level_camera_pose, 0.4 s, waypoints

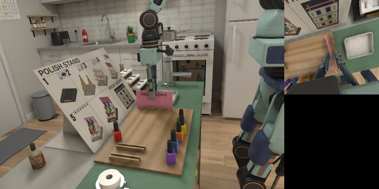R 23 286 777, 0 100 0, 31 0 95, 22. Base. Camera 376, -3 35 93, 100 8 0
R506571444500600500531500595022 B500500500

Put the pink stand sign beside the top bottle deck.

R506574444
